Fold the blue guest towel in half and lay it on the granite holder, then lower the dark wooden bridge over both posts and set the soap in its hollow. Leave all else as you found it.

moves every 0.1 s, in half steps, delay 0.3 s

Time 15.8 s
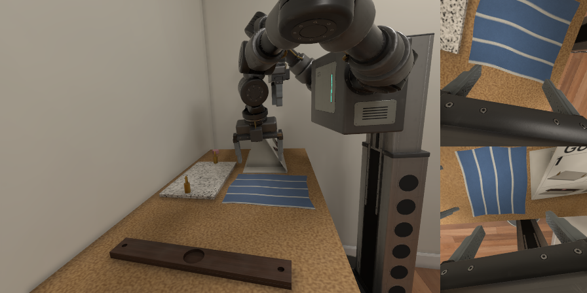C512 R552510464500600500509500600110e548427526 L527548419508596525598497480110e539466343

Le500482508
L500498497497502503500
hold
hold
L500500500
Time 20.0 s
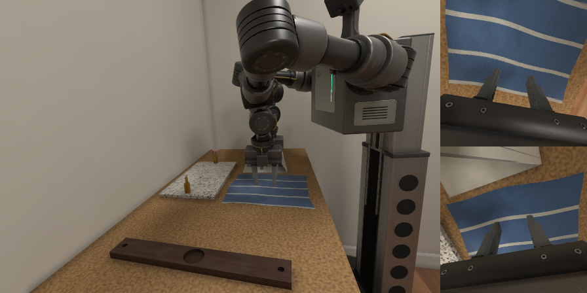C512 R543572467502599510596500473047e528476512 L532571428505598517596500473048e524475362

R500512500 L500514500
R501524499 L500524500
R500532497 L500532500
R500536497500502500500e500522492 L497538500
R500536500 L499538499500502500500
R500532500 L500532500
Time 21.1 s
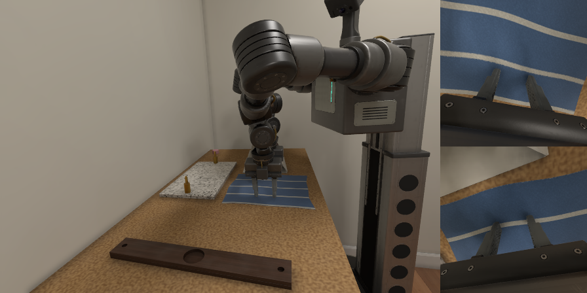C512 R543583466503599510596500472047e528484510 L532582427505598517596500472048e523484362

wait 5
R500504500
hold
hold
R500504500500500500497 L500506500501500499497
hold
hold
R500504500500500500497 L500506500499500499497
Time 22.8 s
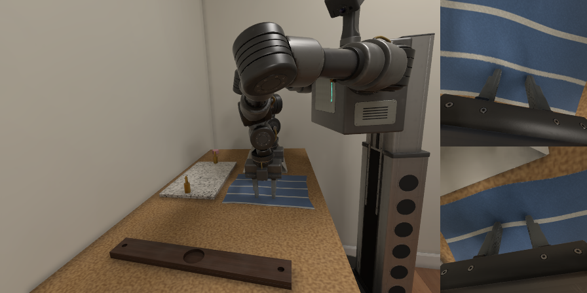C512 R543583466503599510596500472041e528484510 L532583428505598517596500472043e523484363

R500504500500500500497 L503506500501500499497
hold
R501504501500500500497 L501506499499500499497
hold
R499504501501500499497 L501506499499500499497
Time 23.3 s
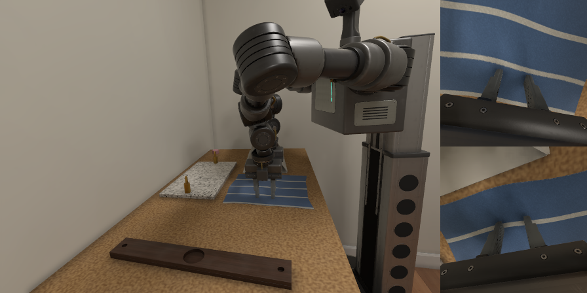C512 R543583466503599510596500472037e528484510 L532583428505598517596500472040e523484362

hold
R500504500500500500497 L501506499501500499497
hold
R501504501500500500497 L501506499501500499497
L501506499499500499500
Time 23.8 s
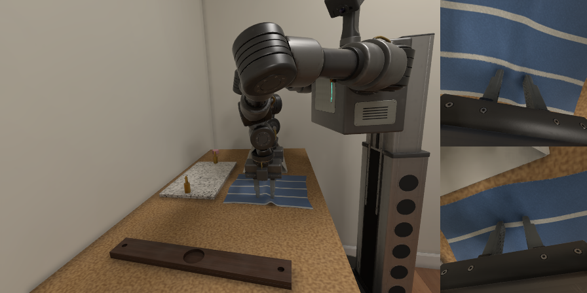C512 R543583466503599510596500472031e528484510 L532583428505598517596500472035e523484362

R499504501501500499497 L501506499499500499497
hold
R500504500500500500497 L501506499500500500497
hold
R500504500500500500497 L501506499499500499497
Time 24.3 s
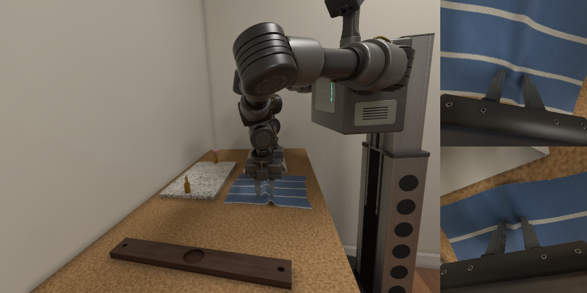C512 R543583466503599510596500472026e528484511 L532583428505598517596500472032e523484362

hold
R499504501501500499497 L500506500501500499497
hold
R500504500500500500497 L500506500500500500497
L500506500499500499500
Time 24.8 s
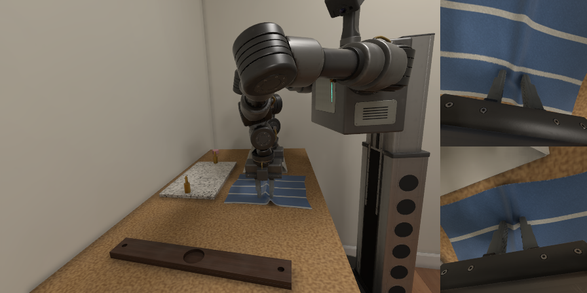C512 R543583466503599510596500472021e528484511 L532583427505598517596500472027e523484363

R501504501500500500497 L500506500499500499497
hold
R499504501501500499497 L501506499500500500497
hold
R499504501500500500497 L501506499501500499497
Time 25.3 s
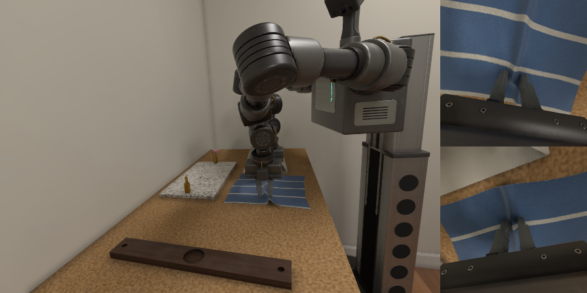C512 R543583466503599510596500472017e528484511 L532583428505598517596500472024e523484362

hold
R500504500500500500497 L500506500500500500497
hold
R499504501501500499497 L500506500499500499497
hold
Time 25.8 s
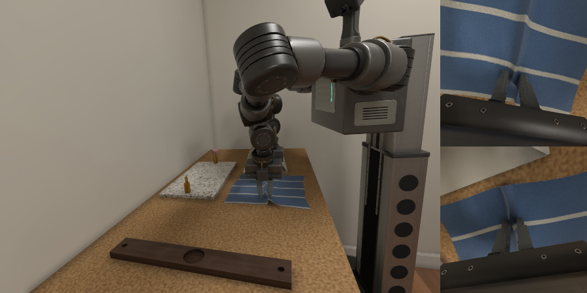C512 R543583466503599510596500473011e528484511 L532583428505598517596500472019e523485362

R499504501500500500497 L500506500500500500497
hold
L501506499500500500497
hold
L500506500501500499497
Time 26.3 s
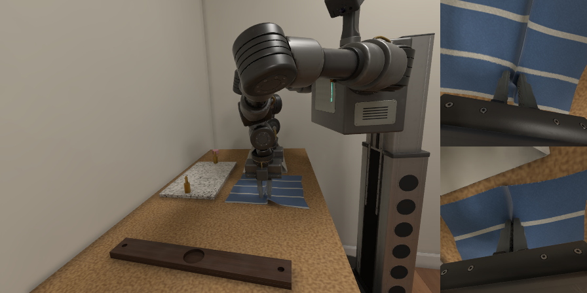C512 R543583466503599510596500473003e528484511 L532583428505598517596500472016e523484362

hold
L499506499500498500497
hold
L500506500499500499497
hold
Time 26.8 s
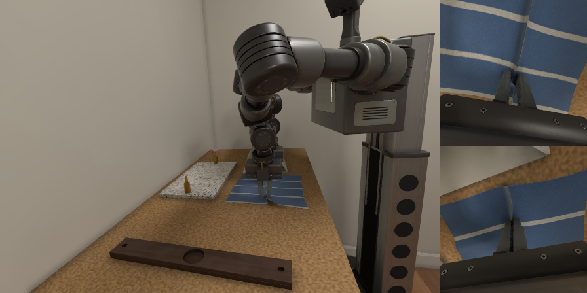C512 R543583466503599510596500473003e528484511 L532582428505598517596500472012e523485362

L500506500500500500497
L501506499500500500500
L501506499
hold
hold
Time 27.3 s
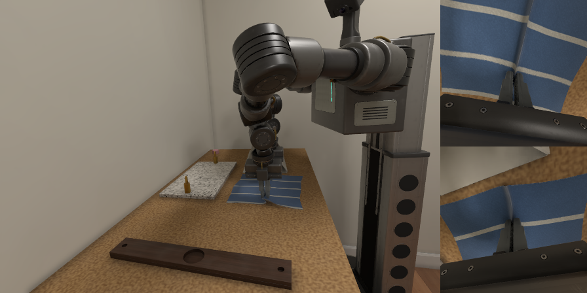C512 R543583466503599510596500473003e528484511 L532583428505598517596500473006e523485362

L501506499501500499540
L501506499501500499540
L501506499500500500540
L500506500499500499540
L499506499499500499528
hold
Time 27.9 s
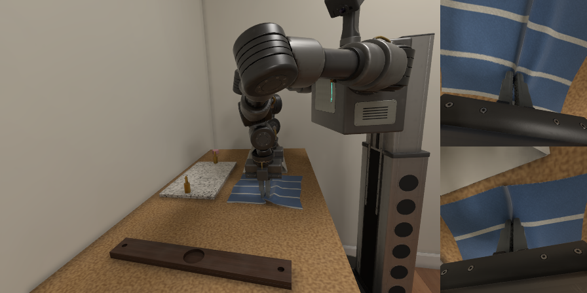C512 R543583466503599510596500473003e528484511 L532583428505598518596500473011e523485362

hold
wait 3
L503506497500500500497
hold
hold
L503506497499500499497
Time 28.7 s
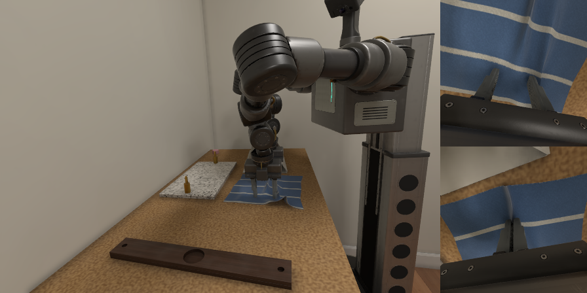C512 R543583466503599510596500473003e528484511 L532582428505598517596500473052e523485362

hold
L501506499499500499497
hold
L501506499500500500497
hold
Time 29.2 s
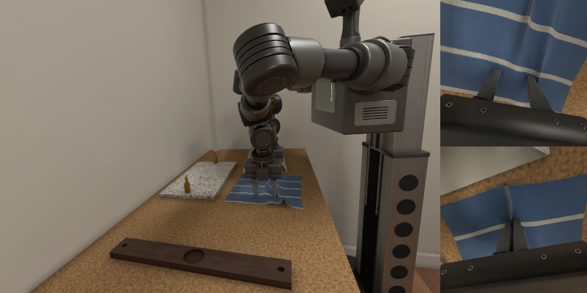C512 R543583466503599510596500473003e528484511 L532583428505598517596500473046e523485362

L501506499499500499497
L501506499
L501506499499500499497
L501506499501500499500
L501506499501500499497
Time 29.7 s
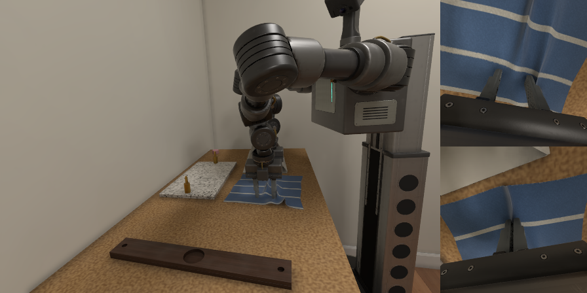C512 R543583466503599510596500473003e528484511 L532583428505598517596500473042e523485362

hold
L501506499499500499497
hold
L501506499499500499497
hold
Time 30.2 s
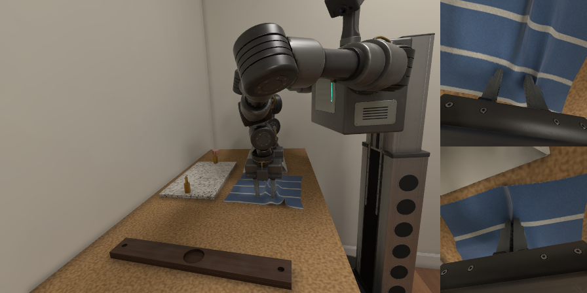C512 R543583466503599510596500473003e528484511 L532583428505598518596500473039e523485362

L501506499501500499497
hold
L501506499499500499497
L501506499499500499500
L501506499499500499497
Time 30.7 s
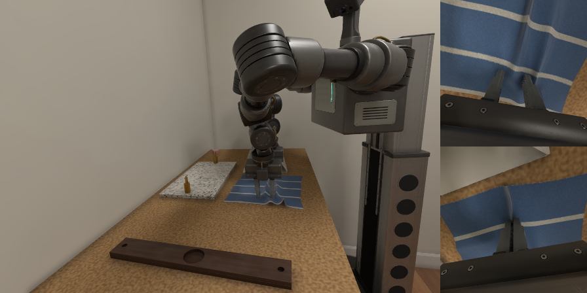C512 R543583466503599510596500473003e528484511 L532583428505598517596500473034e523485362

hold
L501506499500500500497
hold
L501506499500500497497
hold
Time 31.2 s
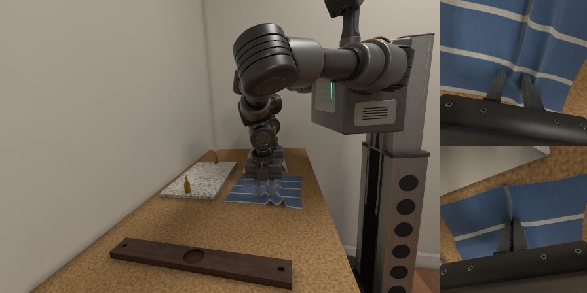C512 R543583466503599510596500473003e528484511 L532583428505598517596500473029e523485362

L500506500500500500497
L501506499500500500500
L501506499500500500497
L501506499
L501506499499500499497
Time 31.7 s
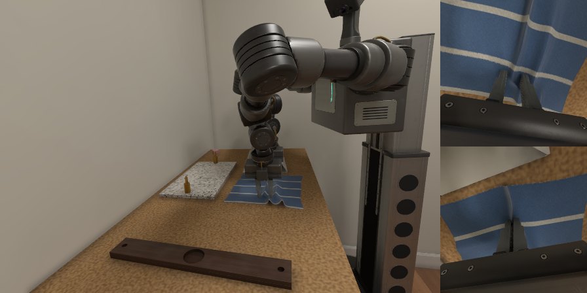C512 R543583466503599510596500473003e528484511 L532583428505598517596500472025e523485362

hold
L500506500500500500497
hold
L501506499501500499497
hold
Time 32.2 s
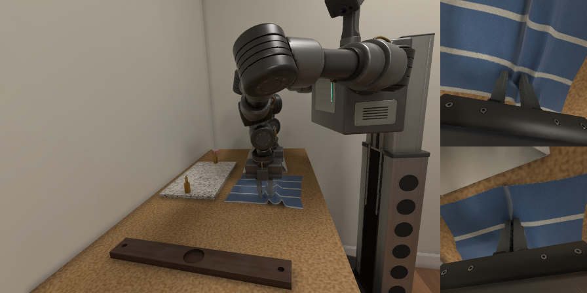C512 R543583466503599510596500473003e528484511 L532583427505598517596500472022e523485362

L500506500499500499497
Le497496506
L500506500500500500497
hold
L501506499501500499497
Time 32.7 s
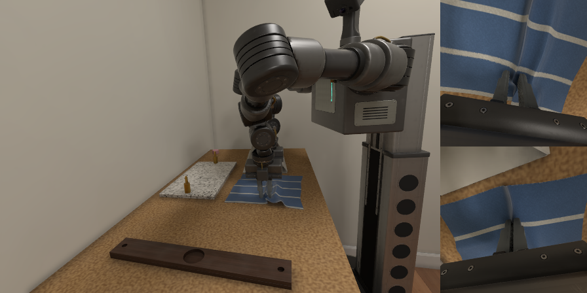C512 R543583466503599510596500473003e528484511 L532583428505598517596500472017e523485363

hold
L500506500499500499497
hold
L500506500500500500497
hold
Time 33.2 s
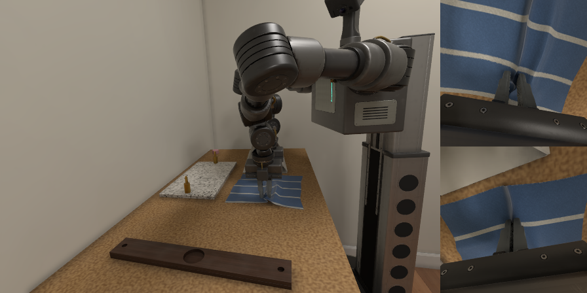C512 R543583466503599510596500473003e528484511 L532583428505598518596500472014e523485362

L501506499501500499497
hold
L501506499499500499497
hold
L501506499
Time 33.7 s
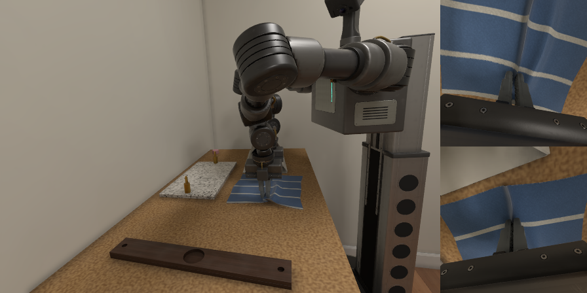C512 R543583466503599510596500473003e528484511 L532582428505598517596500472007e523485362

hold
hold
R501494501 L501496499
R501480501 L501482499
R500458500 L500458500
R500436500 L500434500e508442497
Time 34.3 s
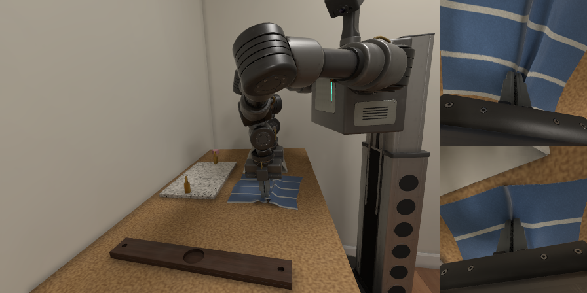C512 R543583466503599510596500473003e528484511 L532582428505598517596500472003e523484362

R499416501e510420507 L500416500e514426494
R499406504e517400508 L497406503e518420492
R493402507501502499500e519404515 L492402506e522422493
R487404512501502499500 L486402509e523424499
R475410516 L475410516e520432502
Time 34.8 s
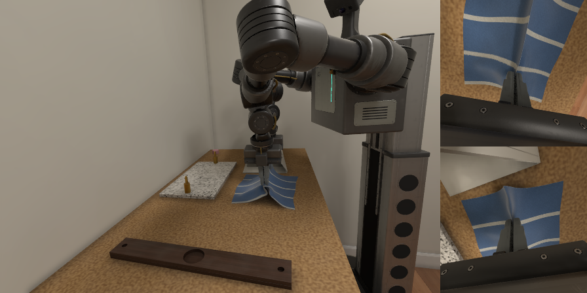C512 R543566466503600510596500473003e529469512 L532566428505598517596500472003e526471361

R464422519 L464422519e516442509
R446440519e521440521 L447440517
R430458515500498500500e521448513 L431458514
R415476518 L417478515500498500500
R408492522500498500500 L409492521
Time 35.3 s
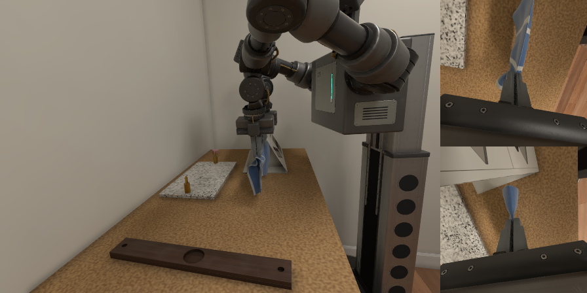C512 R537546470503599510596500472003e533454519 L526546431505598517596500472003e530457361

R412502539 L416502537500498500500
R421506555501498501500 L424506552
R436506574 L439506571499498501500
R448508585501498501500 L449508584
R457510585500498500500 L461508583500498503500e477504586
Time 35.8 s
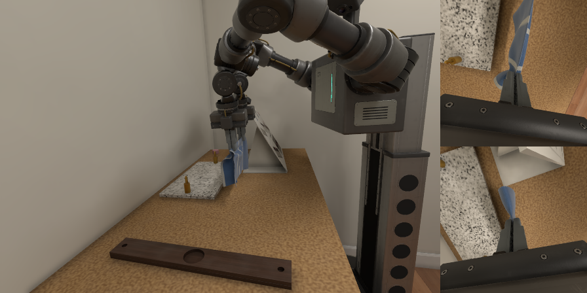C512 R517542476504599510596499473003e535448522 L506542437506598517596499473003e527455369

R463510574 L466508571
R475506552 L475506552501498501500
R483502534 L483504534500498500500
R492502515 L492502515
hold
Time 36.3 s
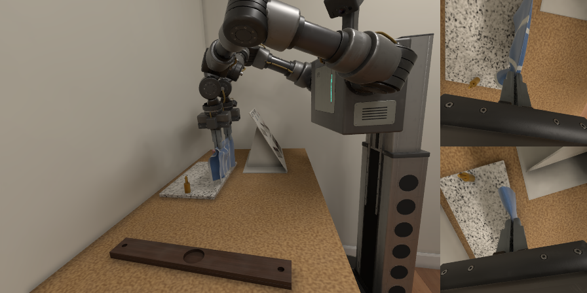C512 R504545496503599510597499475003e533450536 L494544456506598517597499474003e520457392

hold
hold
hold
hold
hold
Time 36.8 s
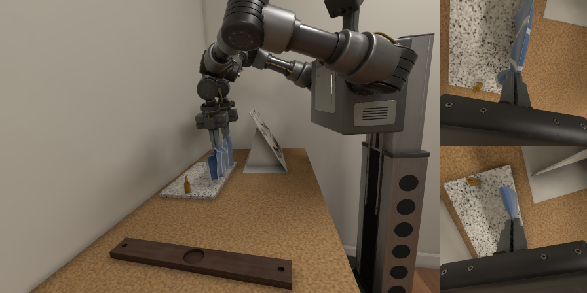C512 R503545497503599510597500475003e533450538 L493545458505598517597499475003e519457394

hold
hold
hold
hold
hold
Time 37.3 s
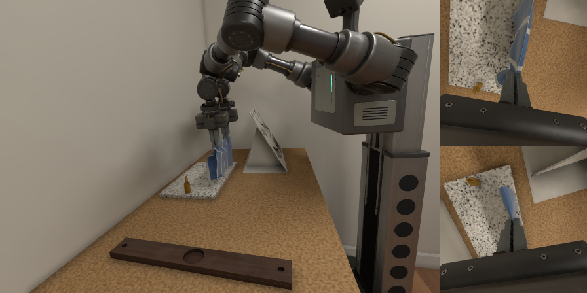C512 R503545497503599510597500475003e533450538 L493545458505598517597499475003e519457394

hold
hold
hold
hold
hold
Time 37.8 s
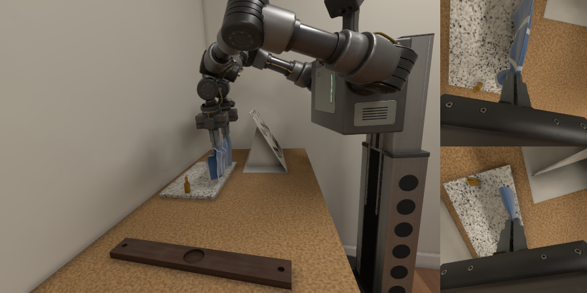C512 R503545497503599510597500475003e533450537 L493545458505598517597499475003e519457394

hold
hold
hold
hold
hold
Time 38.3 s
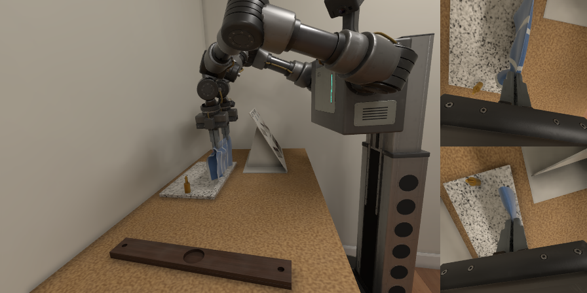C512 R503545497503599510597500475003e533450537 L493545458505598517597499475003e519457394

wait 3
R500504500 L500506500
R499512501 L497514500
R492524503501498501500 L492524500500500503500
R483534504500498503500 L483534501
R472542507502500504500 L472542504500500503500
R461548511 L461546508500500503500
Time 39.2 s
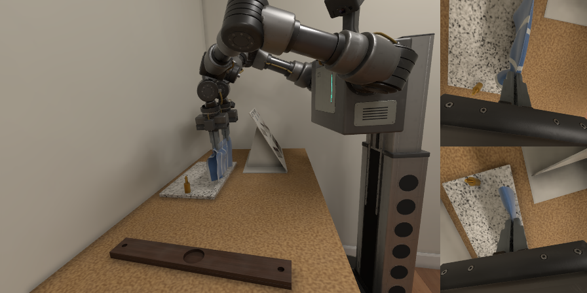C512 R503546498503599510597500475003e533451537 L493546458505598517597499475003e519458394

R451548513502500504500 L451546513502500504500
R446546516 L445546513500500506500
R443544516502500504500 L443546513
R441544517502500504500 L443544516500500506500
R440546516500500506500 L441544515
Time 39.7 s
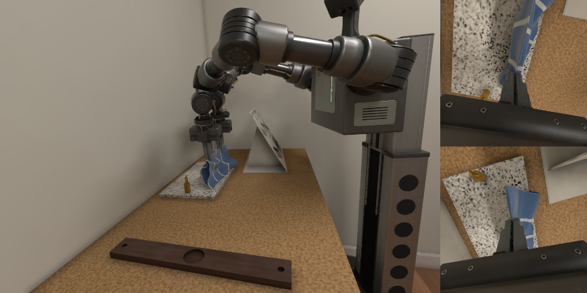C512 R494557499500599511597502475003e530458535 L484557460503598518597502475003e516465398

R440544516500500506500e486560485 L441544515502498504500
R441544515e486576485 L441544515502500504500
R443544516502500504500 L441544515500500506500
R448542516 L447540514500500506500
R454534512502498504500 L454534512
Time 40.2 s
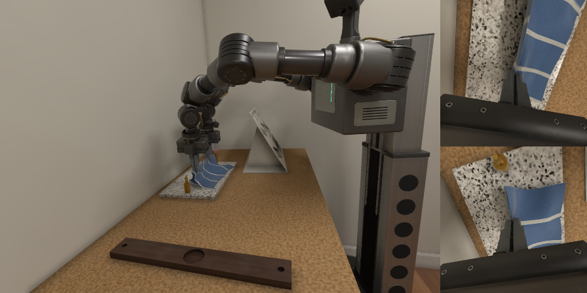C512 R480568503498599511597505475003e527470530 L470568464500598519597505475003e514476409

R468524509e499544475 L466524508
R479514505502500504500e501534484 L479516505500500503500
R489508503
R496502502501500501500 L497504500
hold
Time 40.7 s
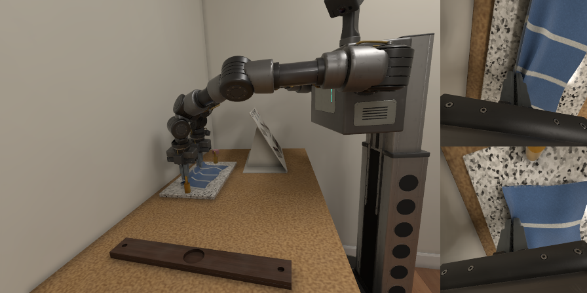C512 R469577506496599512597507476003e525485523 L459576467498598519597507475003e515487423

hold
hold
R500500500500500500540 L500500500499500501527
R500500500500500500540
R500500500500500500540 L500500500500500500500
R500500500500500500540
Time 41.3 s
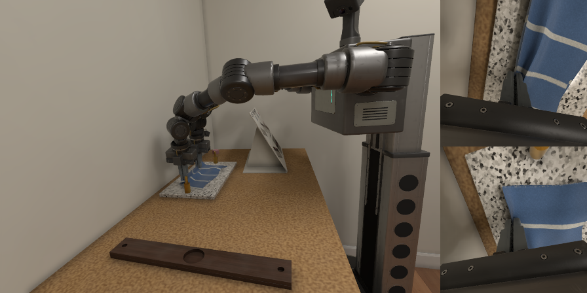C512 R468577506495599512597508476003e525487522 L458577467497598520597508475003e515488425

R500500500500500500539
hold
hold
hold
R500496500 L501496501
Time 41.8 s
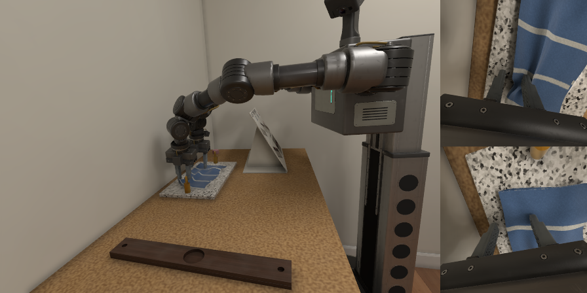C512 R468577506495599512597508475071e525488522 L458577467497598519597508475030e515488425

R500488500 L503492500
R501472501 L504480498
R501454501 L505464497
R506434505501500499500 L508450497
R512416513503498497500 L510446498e500450482
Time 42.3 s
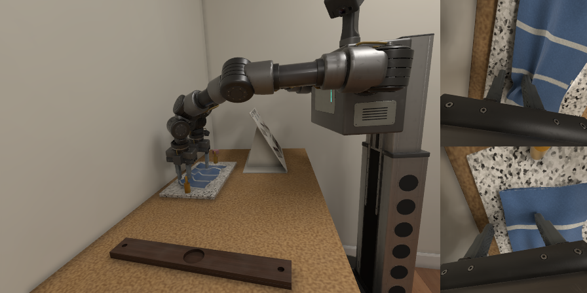C512 R468575506495599512597508476074e525486522 L459576467497598519597508475030e515487424

R519412527503498497500 L510452498
R527420545504498496500 L507466498
R533436565505498494500 L504480501
R537454581507496493500
R539470594507496493500
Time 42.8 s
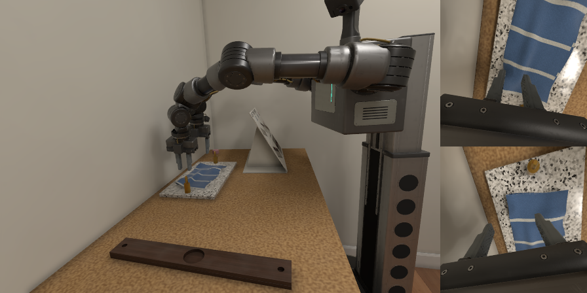C512 R471558510496599514597507477074e526474526 L460565466496598519597508475030e515478420

R541482601508496494500e519460581
R543486605508498494500e523462579
R544488607507498493500e524470578
R540488600505498494500e525476574
R536492589505496494500
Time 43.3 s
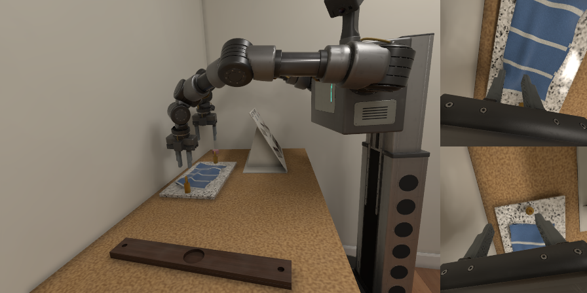C512 R481549534500598520598504480074e531459549 L460564466497598519597508475030e515476419

R528492571
R520494550504498496500
R510496528
hold
R501500501
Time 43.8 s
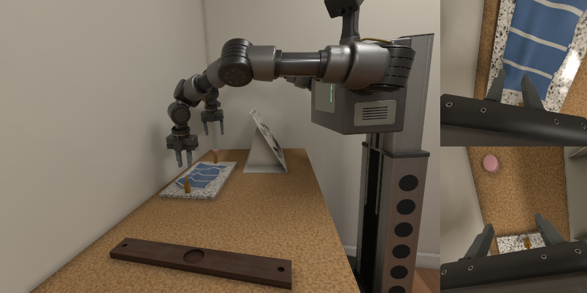C512 R488547553503597523598501483074e535455563 L460563467497598519597508475030e515476419

hold
hold
R500502508501498501500 L502490491500496500540
R498506517501492501500 L503478481499490499540
R498510533504484501500 L505464461499482499540
R497516546507478501500 L512458444498474496540
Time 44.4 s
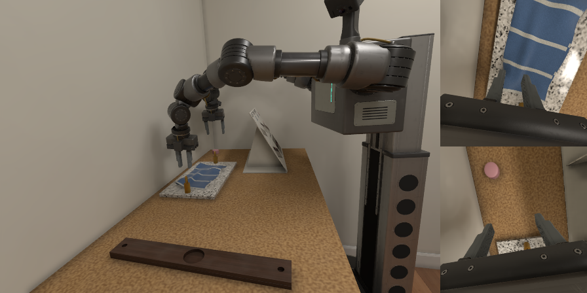C512 R489547556504597525599500483074e536455564 L461563466497598519597508475030e515476419

R495520560509472502500 L515460420498466496527
R494524567509468502500 L519470401497462495500
R494524573510466504500e516520552 L521484387497460495500
R494526573510464504500e517524553 L523496381495460493500e514484397
R493526571510464504500e519530557 L523502378495460493500
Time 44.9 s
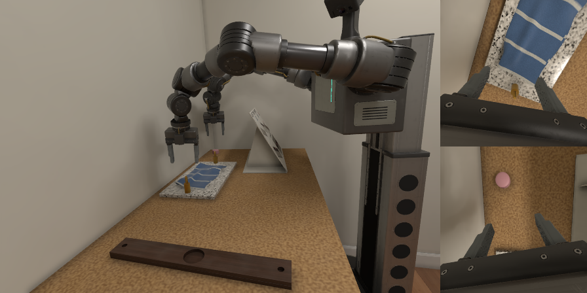C512 R488550566499596529600502500074e538456569 L463555453495598517600506496082e515470407

R491528567510466504500e518530551 L524502380497460495500
R493530558510466504500e518534551 L524502377497460495500
R494532546511466502500e518536546 L524502380496460496500
R495536533511464502500e516540542 L523500378494460495500
R496540526510466504500e516540539 L523502378495460493500
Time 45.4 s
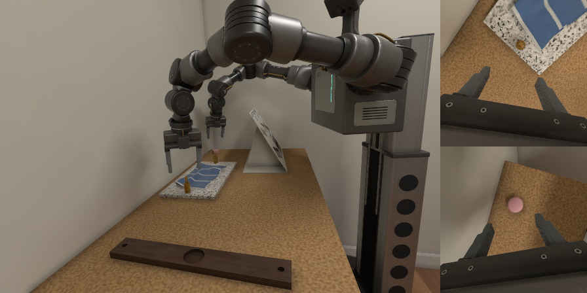C512 R486558585485592536595503533074e543463584 L469554421494599512594502533082e520467376

R497536519510470504500e516534533 L523502381497460495500
R497530516507474504500e511524523 L524502380497460495500
R496522510506480503500e509510514 L526502378496460496500
R497514506504486501500e505506507 L523502378497460495500
L522508385497460495500
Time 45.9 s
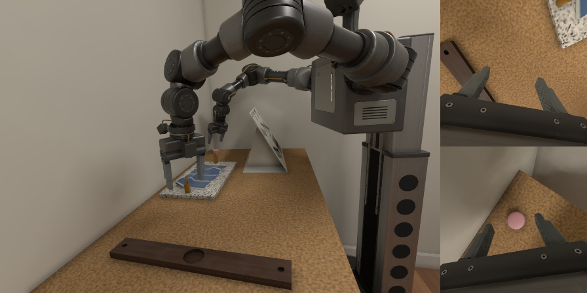C512 R485567591473589538582501557074e546472592 L475555391495600507577499563082e529467356

R500502500 L520516397497460495500
L518534414494458495500
L515548433494460495500
L510556456496464496500
L507554468497470497500
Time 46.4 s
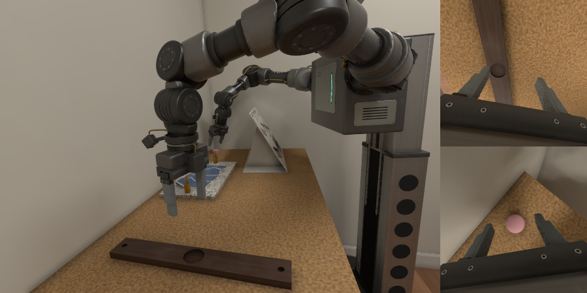C512 R485569592470588538578500562074e547473593 L480557366498600503554498584082e536470345

L503542481497476497500
L502528489499486499500
L501512496499494499500
L501504499500498500500
hold
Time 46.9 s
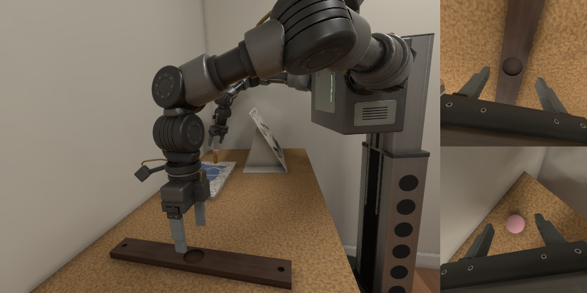C512 R485569592470588538578500562074e547473593 L482569356501600500529500596082e537478343

hold
R500504500 L500506500
R500512500 L500512500
R500522500 L500522500
R500528500499498501500 L500530500
